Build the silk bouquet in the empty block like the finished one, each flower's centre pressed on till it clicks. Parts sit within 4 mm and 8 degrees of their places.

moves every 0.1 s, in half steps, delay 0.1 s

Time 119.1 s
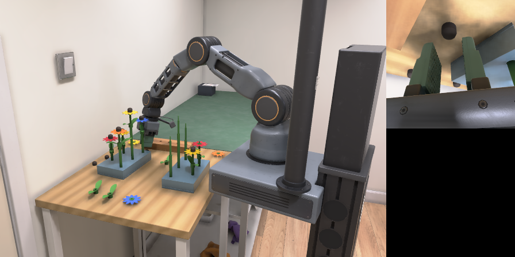C518 R448626581482598490545500411028e507522544

R500526500
R500514500
R500506500
hold
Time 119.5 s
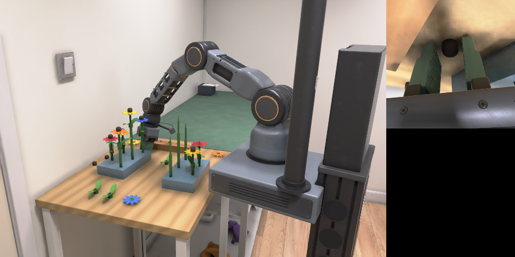C518 R448632581482598490545500411028e506526545

hold
R502500501500500500472
hold
hold
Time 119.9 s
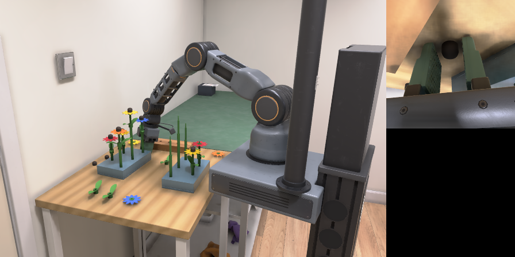C518 R448632581482598490545500411028e506526545

hold
hold
hold
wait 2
R500486500
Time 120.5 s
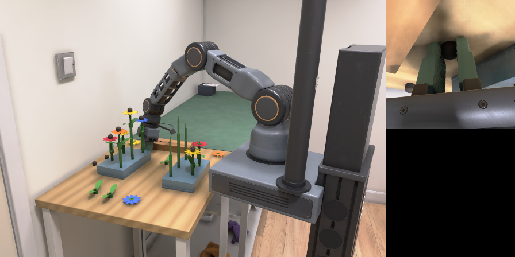C518 R448632581482598490545500411017e506526545

R501468498
R507442498500492500500
R518426496500482500500
R539418492500474500500
